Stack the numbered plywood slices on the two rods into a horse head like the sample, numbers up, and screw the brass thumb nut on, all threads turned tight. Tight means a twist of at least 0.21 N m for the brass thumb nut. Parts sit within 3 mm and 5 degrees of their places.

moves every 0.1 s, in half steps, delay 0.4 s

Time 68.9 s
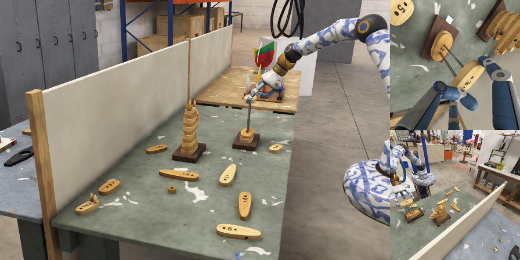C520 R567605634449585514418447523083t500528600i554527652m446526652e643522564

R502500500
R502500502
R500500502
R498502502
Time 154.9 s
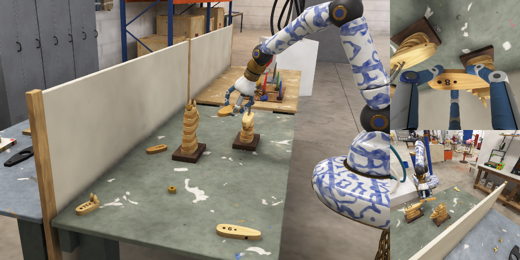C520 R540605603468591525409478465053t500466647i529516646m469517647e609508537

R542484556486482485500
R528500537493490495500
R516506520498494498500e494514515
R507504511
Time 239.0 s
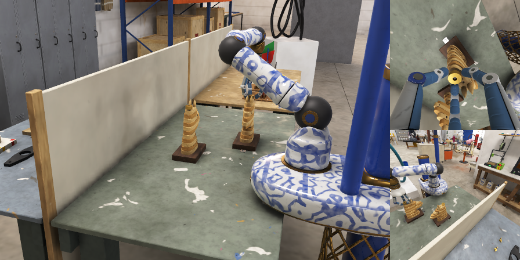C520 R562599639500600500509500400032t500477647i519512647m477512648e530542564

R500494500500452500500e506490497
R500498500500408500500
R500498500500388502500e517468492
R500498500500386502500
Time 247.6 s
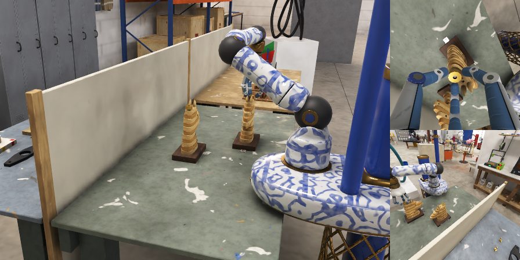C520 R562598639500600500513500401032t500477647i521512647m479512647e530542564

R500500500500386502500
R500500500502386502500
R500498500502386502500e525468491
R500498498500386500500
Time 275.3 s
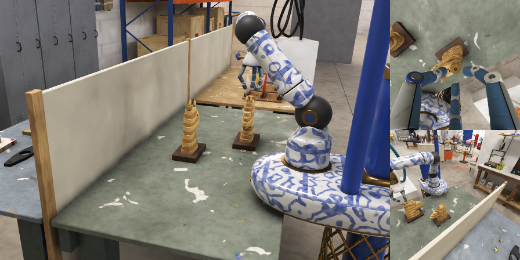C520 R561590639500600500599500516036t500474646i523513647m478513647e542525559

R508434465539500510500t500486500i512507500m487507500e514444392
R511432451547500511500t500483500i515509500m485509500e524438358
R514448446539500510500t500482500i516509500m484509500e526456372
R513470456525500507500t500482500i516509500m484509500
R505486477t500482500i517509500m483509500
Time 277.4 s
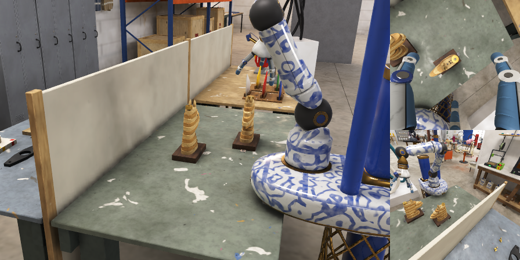C520 R565573628490592538598504517142t500418647i571541647m429541646e548511525

hold
hold
hold
hold
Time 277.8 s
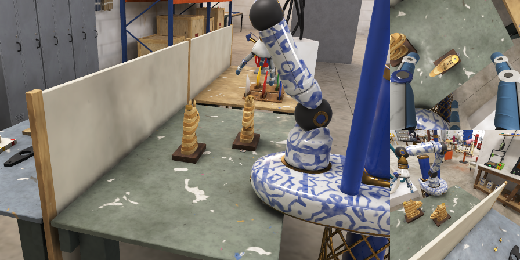C520 R565573628490592538598504517142t500418647i571541647m429541646e548511525

done
